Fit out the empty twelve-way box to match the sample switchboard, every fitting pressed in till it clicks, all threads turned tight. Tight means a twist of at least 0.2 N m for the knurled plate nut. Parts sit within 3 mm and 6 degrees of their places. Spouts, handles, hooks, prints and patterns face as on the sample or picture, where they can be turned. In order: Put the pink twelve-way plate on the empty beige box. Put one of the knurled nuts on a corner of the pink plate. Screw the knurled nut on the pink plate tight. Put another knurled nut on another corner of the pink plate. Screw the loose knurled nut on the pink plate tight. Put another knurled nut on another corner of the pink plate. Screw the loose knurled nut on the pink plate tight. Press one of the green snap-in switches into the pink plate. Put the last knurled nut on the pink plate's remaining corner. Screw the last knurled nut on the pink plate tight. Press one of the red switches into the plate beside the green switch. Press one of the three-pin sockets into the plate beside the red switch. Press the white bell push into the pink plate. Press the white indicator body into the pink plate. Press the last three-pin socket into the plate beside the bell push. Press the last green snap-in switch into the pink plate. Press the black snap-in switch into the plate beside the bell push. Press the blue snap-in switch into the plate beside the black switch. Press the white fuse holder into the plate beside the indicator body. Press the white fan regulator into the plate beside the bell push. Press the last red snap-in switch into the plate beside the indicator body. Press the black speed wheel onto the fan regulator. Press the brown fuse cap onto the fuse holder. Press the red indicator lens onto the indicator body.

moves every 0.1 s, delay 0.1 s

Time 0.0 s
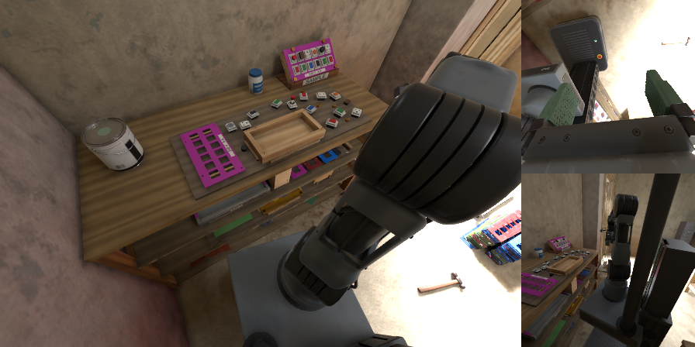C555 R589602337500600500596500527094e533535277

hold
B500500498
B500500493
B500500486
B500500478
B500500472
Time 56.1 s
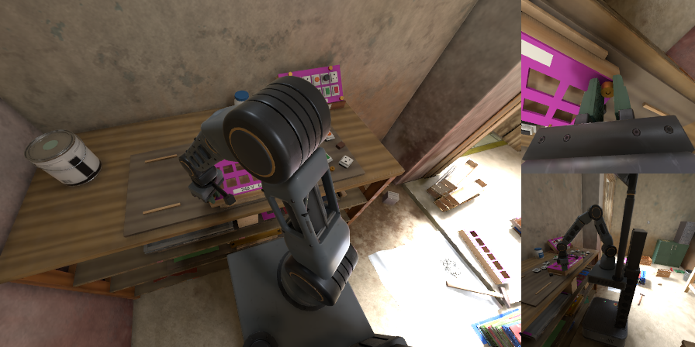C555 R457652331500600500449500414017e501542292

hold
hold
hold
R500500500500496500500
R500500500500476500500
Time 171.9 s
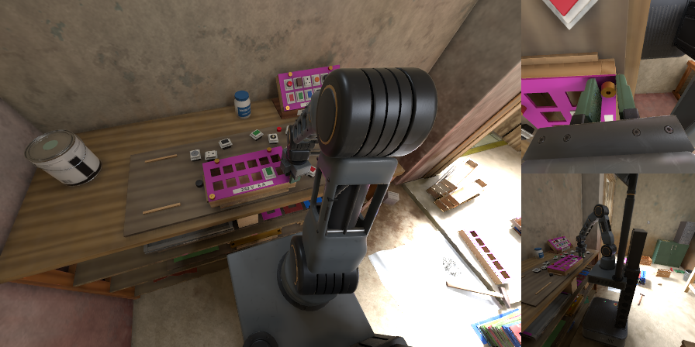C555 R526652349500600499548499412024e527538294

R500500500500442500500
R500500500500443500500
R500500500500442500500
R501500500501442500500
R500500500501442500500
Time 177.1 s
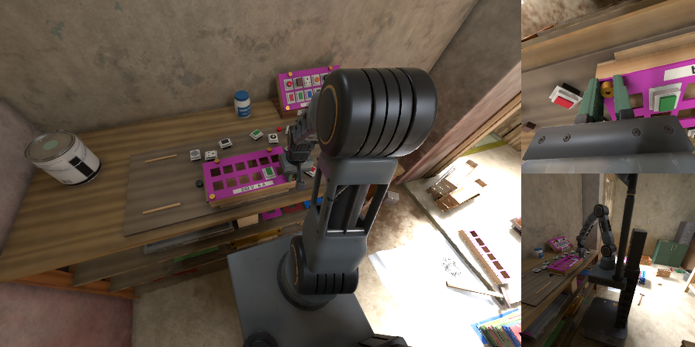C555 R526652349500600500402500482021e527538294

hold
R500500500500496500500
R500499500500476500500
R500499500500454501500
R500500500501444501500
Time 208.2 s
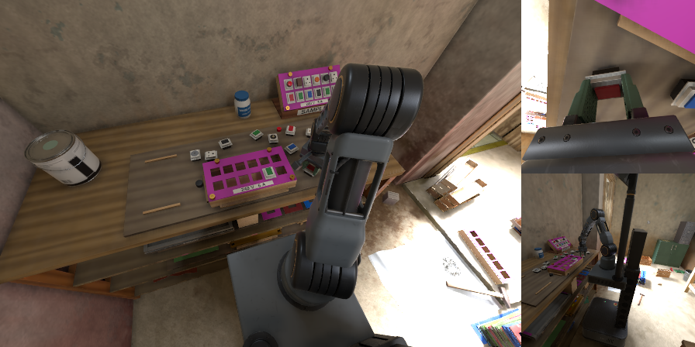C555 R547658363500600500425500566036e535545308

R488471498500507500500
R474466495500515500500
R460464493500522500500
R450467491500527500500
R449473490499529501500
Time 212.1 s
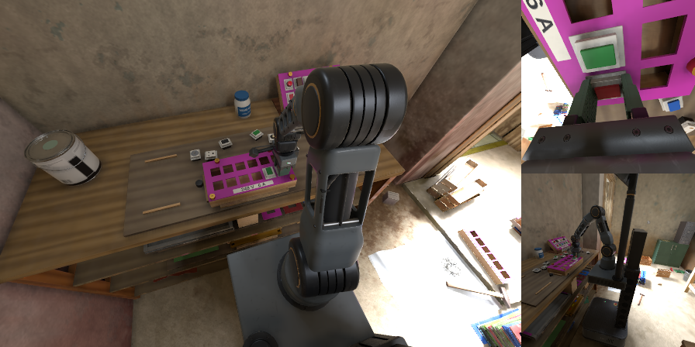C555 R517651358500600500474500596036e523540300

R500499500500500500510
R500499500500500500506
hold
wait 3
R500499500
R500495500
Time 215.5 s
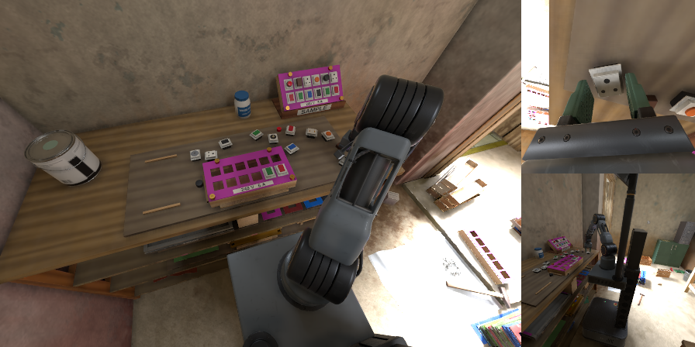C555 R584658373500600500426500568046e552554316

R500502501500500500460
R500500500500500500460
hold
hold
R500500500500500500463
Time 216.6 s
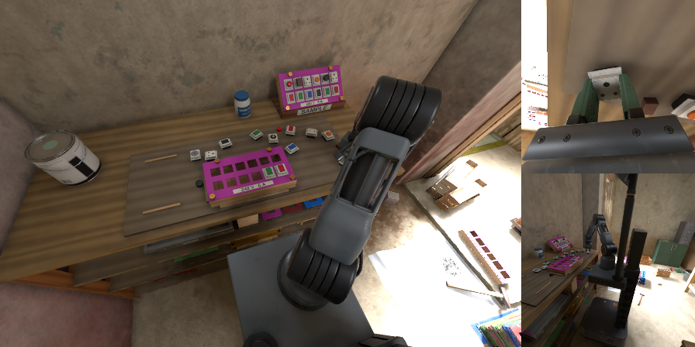C555 R584658373500600500426500568031e552555316

R474471499500522500500
R458466499500535500500
R447466499500546501500
R441470499500551501500
R438476498499553501500
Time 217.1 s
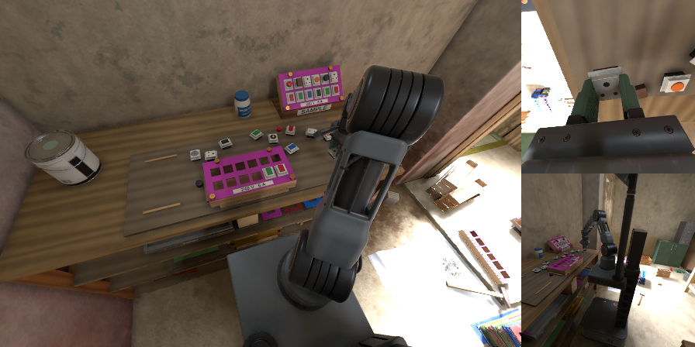C555 R567643373501600501470499595031e541545308

R438485498499554501500
R438493498499554501500
R438498499500554501500
R439501499500553501500
R447506498499546501500
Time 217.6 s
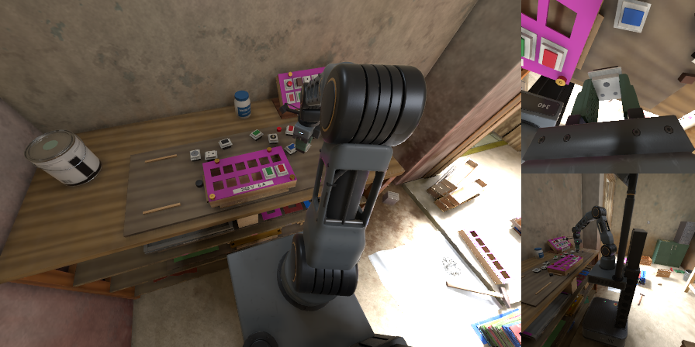C555 R533635373501600500565499576031e528541301

R457511499499537501500
R472516500500524501500
R486519500500513500500
R496519500
R499515500
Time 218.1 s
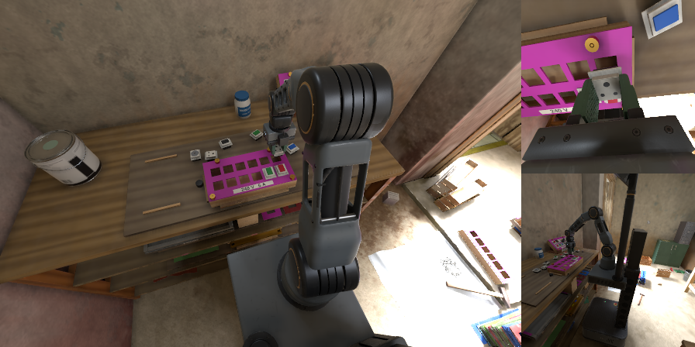C555 R514642373501600499596499527031e522543305

R500509500
R500504500
R501502500
hold
R500500500
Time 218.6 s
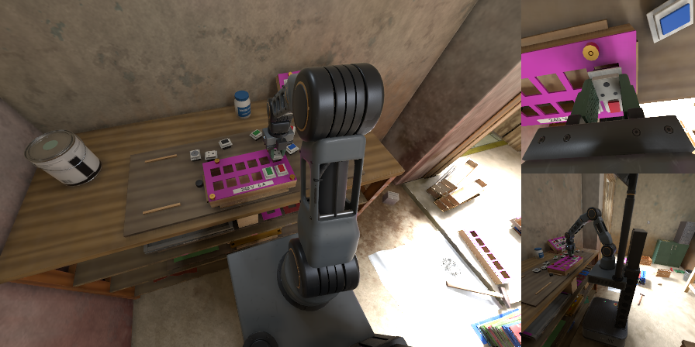C555 R513646373501600499596500526031e522544307

hold
hold
R500502500
R500505500
R500509500
R500510500
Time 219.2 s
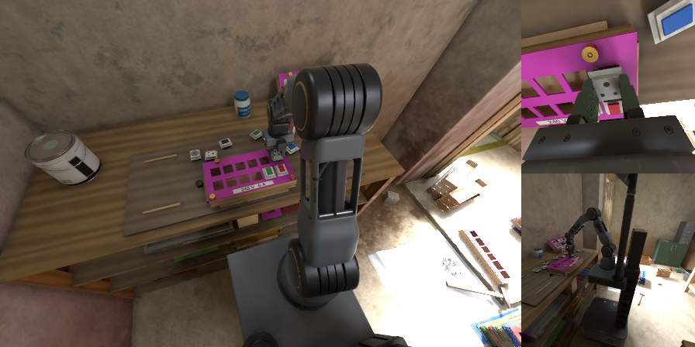C555 R513648373501600499596500526031e521545308

R500506500
hold
hold
R500505500
R500511500
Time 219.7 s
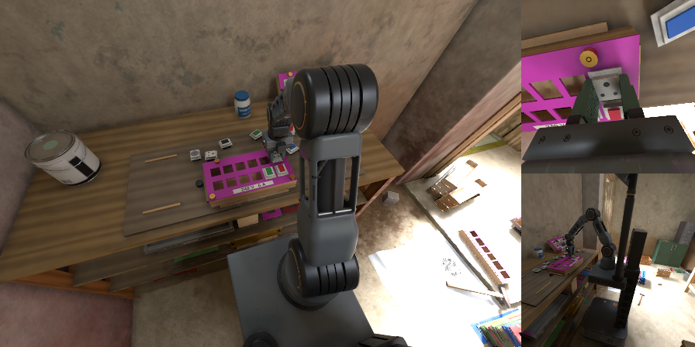C555 R513650373501600499596500526031e521545310

R500514500
R500517500
R500518500
R500517500
R500511500
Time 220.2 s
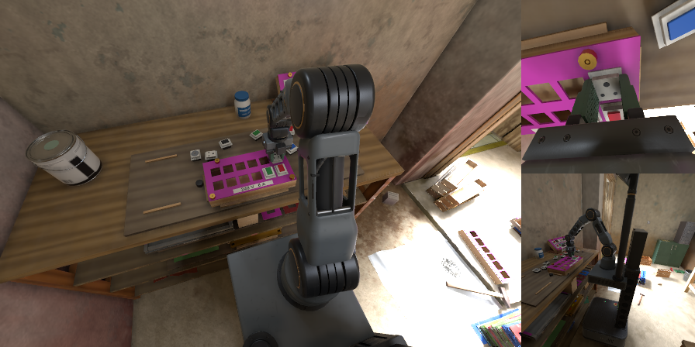C555 R513652374501600500596499526031e521546312

R500505500
R500501500
R500499500
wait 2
R500499500500500500510
R500498500500500500506
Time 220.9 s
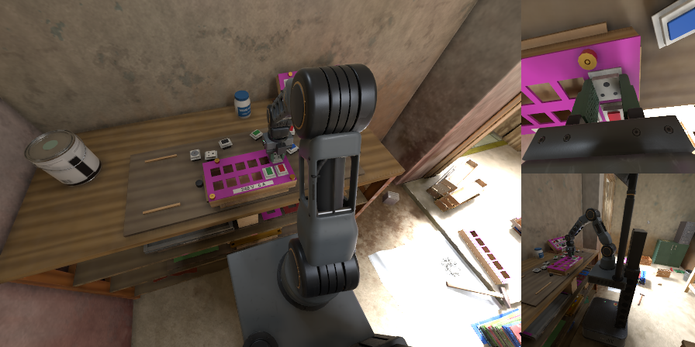C555 R513651373501600500596499526031e521546310

hold
hold
hold
R500501500
R500498500
R500493500
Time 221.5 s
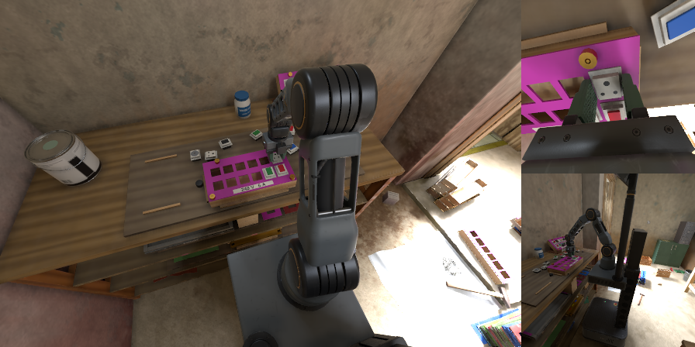C555 R513651373501600500596499526037e521546310

R503488502
R508485505
R518486512
R531492521500499501500
R543498528500498500509
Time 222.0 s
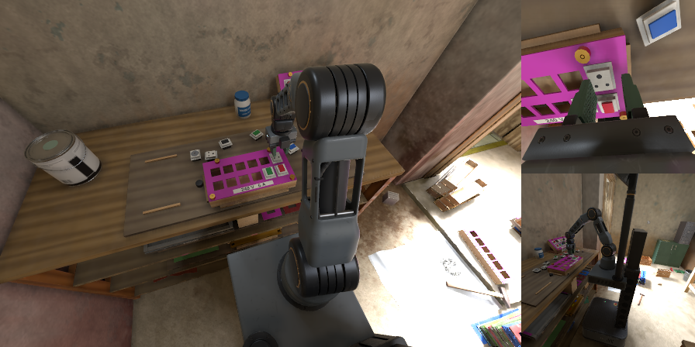C555 R517645375501600500596499526037e523544308

R550500532500498500500
R553500534500498500500
R554501534500498500500
R554501535500498499500
R554500535501497499500
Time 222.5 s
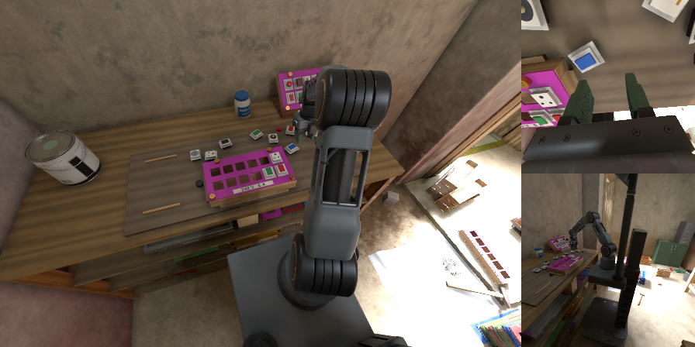C555 R544644392500600499595500530046e534553320

R551504533
R547511530500498500500
R537518524
R524522516
R511519508501499499500
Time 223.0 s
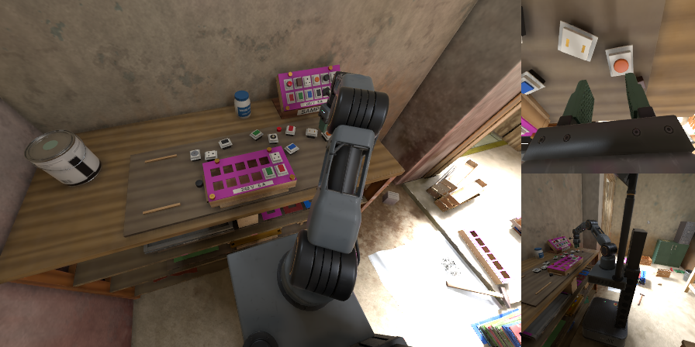C555 R571648407500600499594501534046e546570332

R503512503
R500506501
hold
hold
hold
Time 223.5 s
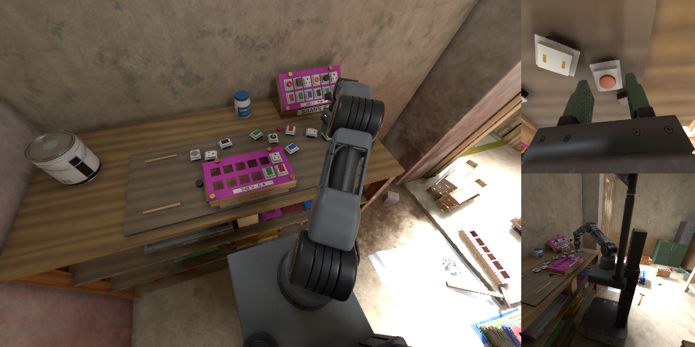C555 R574654410501600499594500534046e548575335

R500503500
R500507500
R500510500
R499510500
R499507500
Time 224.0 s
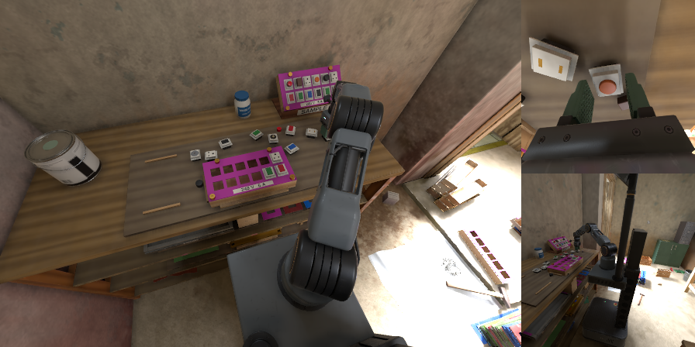C555 R574657410501600499594500534046e548576336

R500504500500500500460
R500502500500500500460
R500501500500500500460
R500500500500500500460
hold
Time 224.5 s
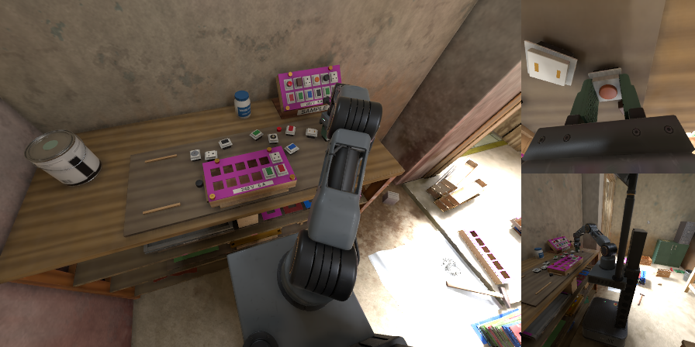C555 R574659410501600500594500534032e548577336

hold
R500499500
R500494500
R500487500
R499479500
R497473498
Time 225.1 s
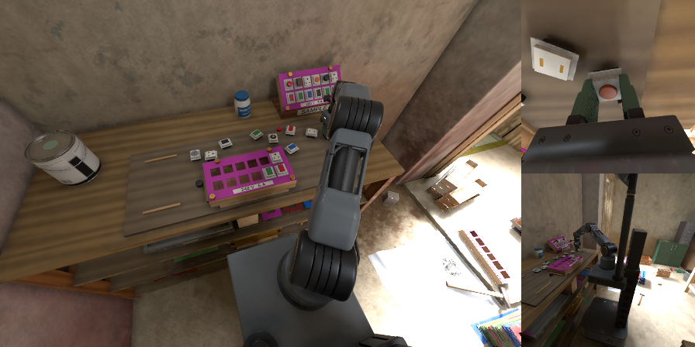C555 R574655410501600500594500534031e548576335

R487470493500501500500
R475470487
R460475478500501500500
R449483472
R443491469499502500500
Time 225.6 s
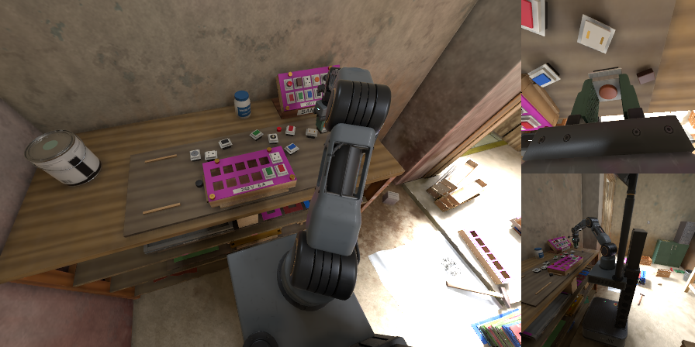C555 R560641403501600500594499533031e542562328

R441497468499502501500
R440500467499502501500
R440500467
R439500467500502500500
R440501467
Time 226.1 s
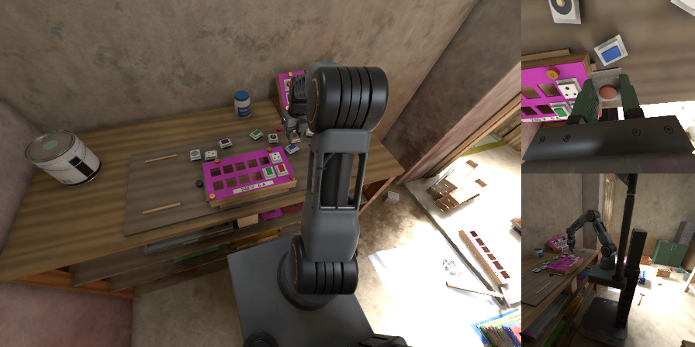C555 R527639386501600500595499530031e528548314

R440503467499502501500
R441506468499502501500
R447510472
R457512477500501500500
R472512485
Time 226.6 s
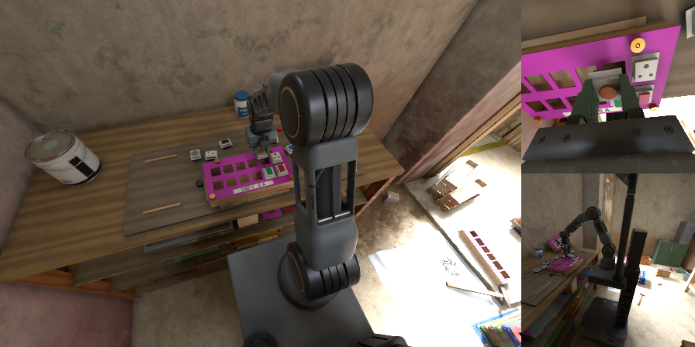C555 R497642370501600500596499527031e517543305

R485510492
R494507497
hold
R500501501
hold
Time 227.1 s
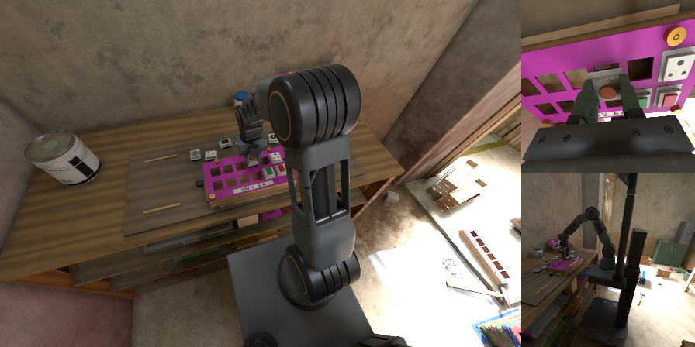C555 R491646367501600500596499527031e513544305

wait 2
R500503500
R500506501500501500500
R500509501
R500509500
R500506500
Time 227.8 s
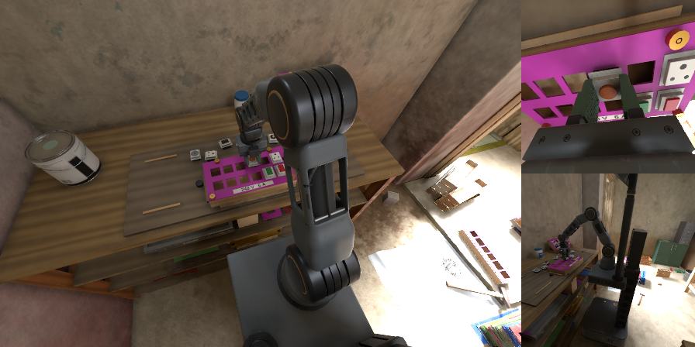C555 R491649367501600500597499526031e513545306

R500502500
hold
hold
R500505500
R500511500
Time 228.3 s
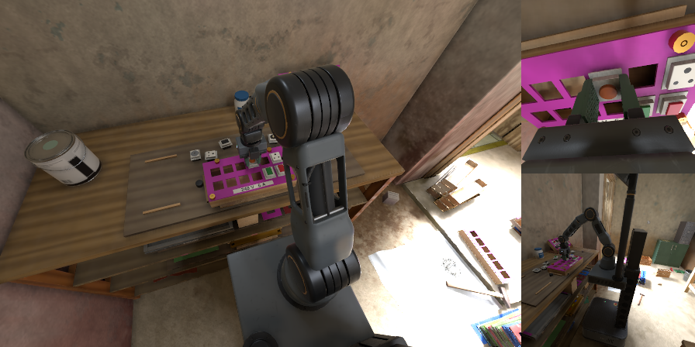C555 R491650367501600500597499526031e513545307

R500514500
R500517500
R500518500
R500517500
R500511500
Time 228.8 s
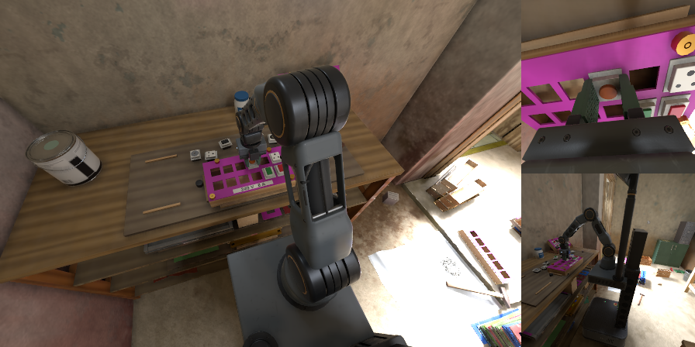C555 R490652368500600500597500526031e512546310

R500505500
R500502500
R500499500
hold
hold
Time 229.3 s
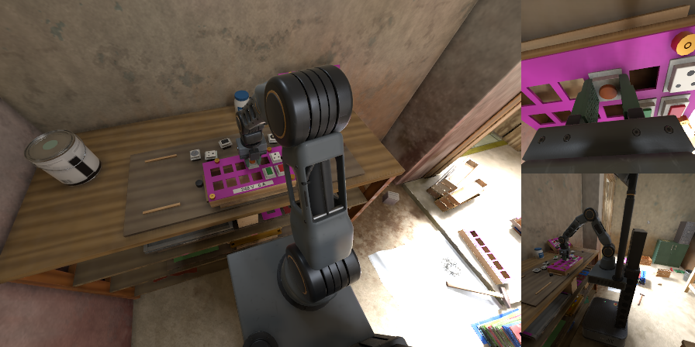C555 R491652367501600500597499526031e512546308

R500498500500500500510
R500498500500500500506
hold
hold
hold
R500496500
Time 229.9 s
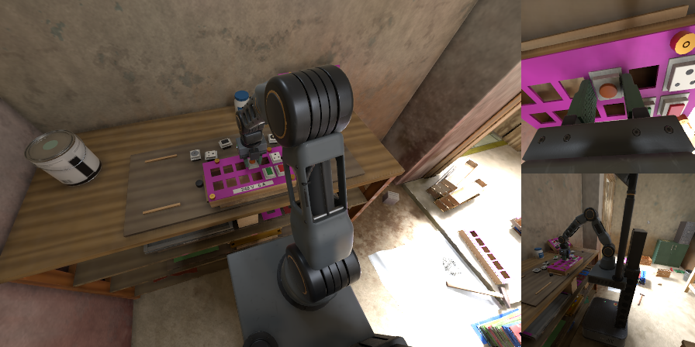C555 R491651367501600500597499526037e512546308

R500490500
R500486500
R501485501
R503489506
R507495514500502500509
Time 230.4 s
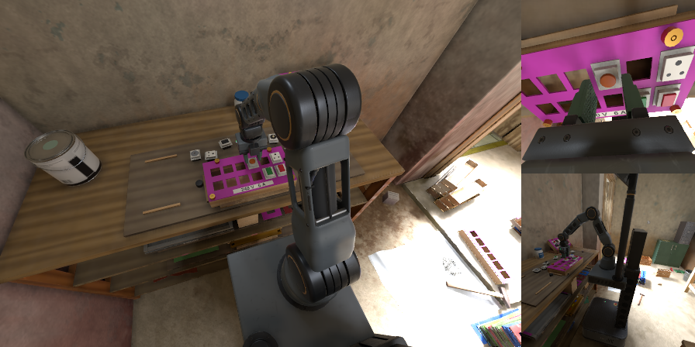C555 R491645367501600500597499526037e514544305

R515499529499504500500
R523501542500505500500
R529505552500507500500
R531510556500507500500
R529516555500507500500
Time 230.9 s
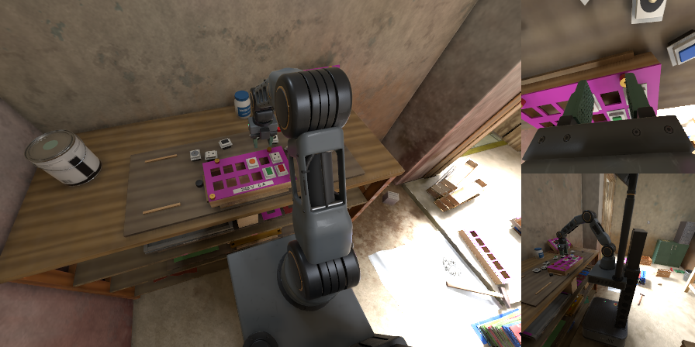C555 R503645388500600499599500516046e516550316

R526519549501506500500
R518517534501504500500
R511513520501503500500
R504508508
R501505502
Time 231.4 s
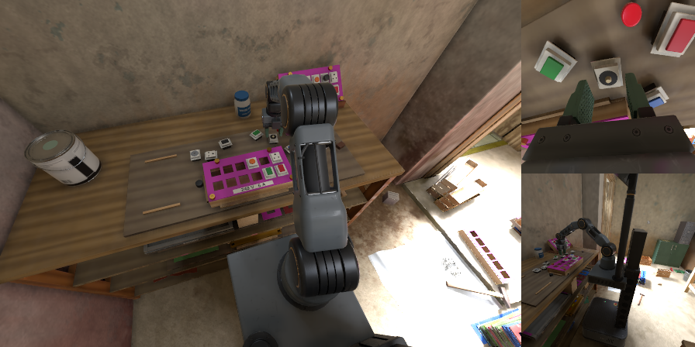C555 R513654407500600499600500508046e520565332

hold
hold
hold
R500503500
R500506500
R499509500
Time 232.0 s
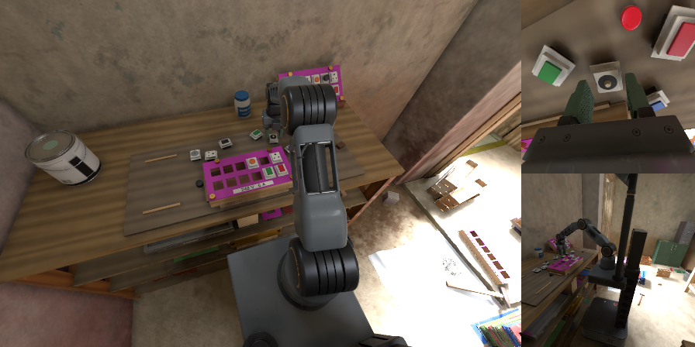C555 R513655407500600500600500508046e520566332

R499510499
R500508499
R500505500500500500460
R500502500500500500460
R500500500500500500460
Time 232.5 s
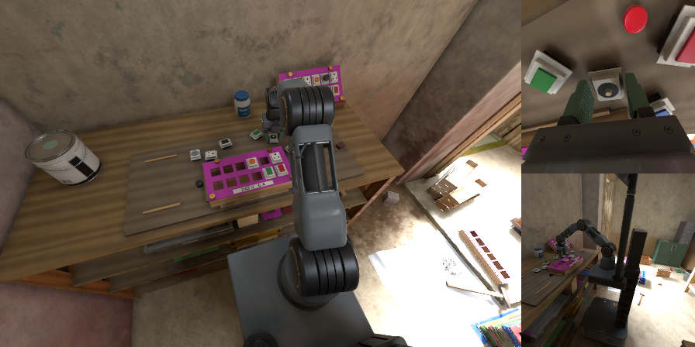C555 R513659407500600500600500508044e520568334

R500499500500500500461
hold
hold
R500499500
R500494500
R498488498500499500500
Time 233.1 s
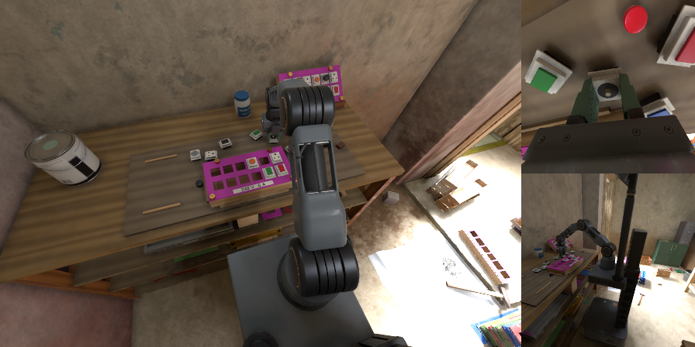C555 R513659407500600500600500508031e520568334

R490480491
R480473481500498500500
R468469471500497500500
R459470463499496500500
R454476458499496500500
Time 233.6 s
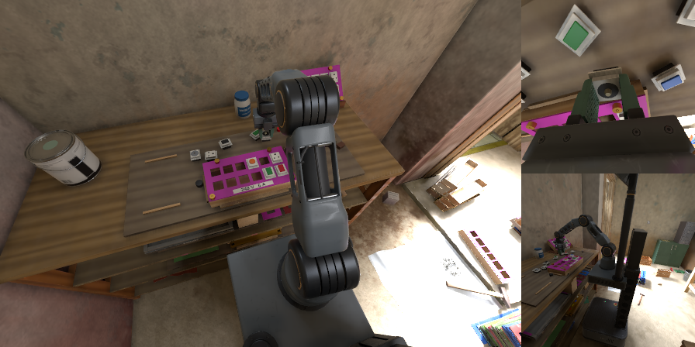C555 R502646397500600500599500512031e517558325

R453483457499496500500
R452491456499495500500
R452498456500495500500
R452500456500496500500
R453500458499496500500
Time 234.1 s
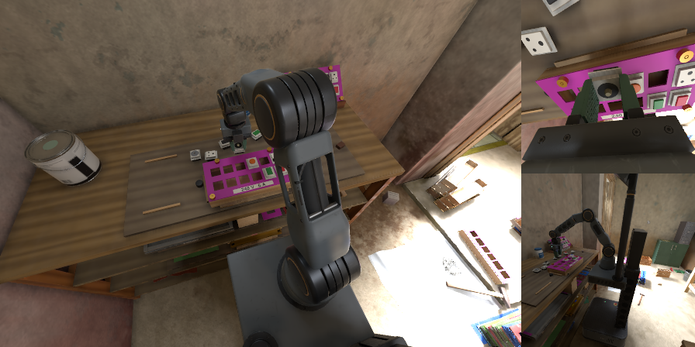C555 R476639374501600500598499520031e508548310

R458501463499496501500
R465501469499496501500
R478500479
R489500489500499500500
R496502497
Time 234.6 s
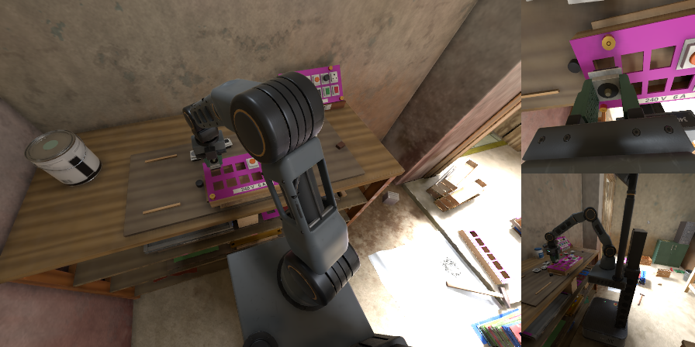C555 R458639358501600500597500526031e502546302

R499505500
R500511500
R500516500
R500515500
R500509500
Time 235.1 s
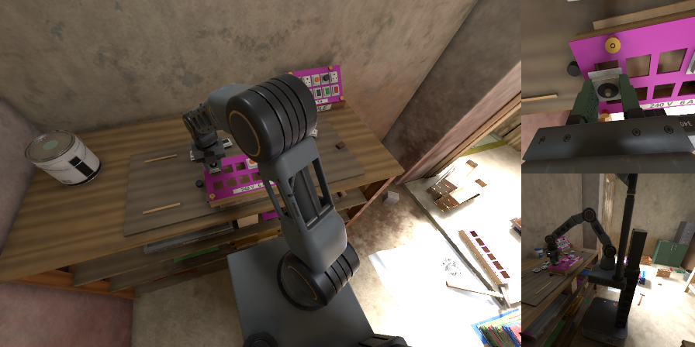C555 R457645358501600500596499526031e500547303

R500503500
hold
hold
R500503500
R500506500
R500509500
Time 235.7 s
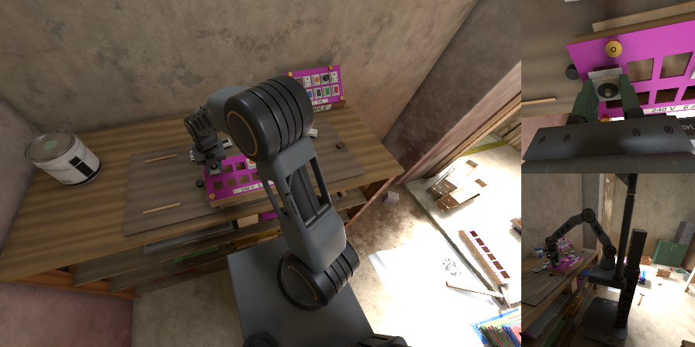C555 R457647358501600500596500526031e499548304

R500510500
R500506500
hold
hold
R500506500
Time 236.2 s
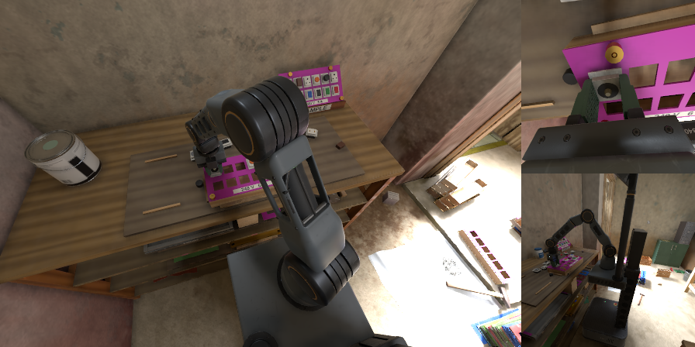C555 R457650358501600500596500526031e498549305

R500512500
R500514500
R500517500
R500518500
R500517500
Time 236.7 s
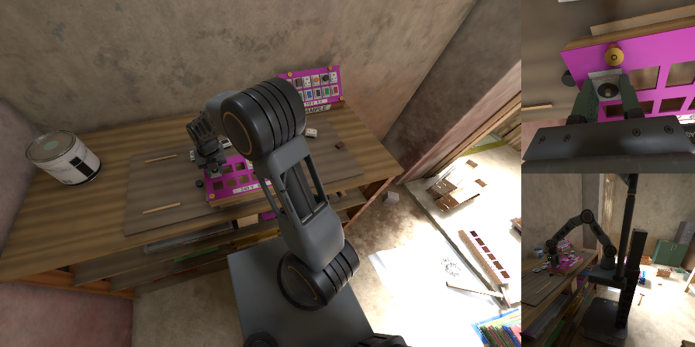C555 R456652359500600500596500526031e497550307

R500512500
R500505500
R500502500
R500499500
hold
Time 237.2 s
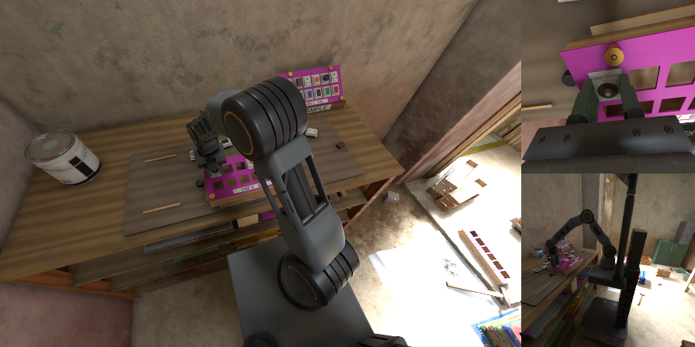C555 R457651358500600500596500526031e498550306

hold
R500499500500500500510
R500499500500500500506
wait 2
R500497500
R500493500
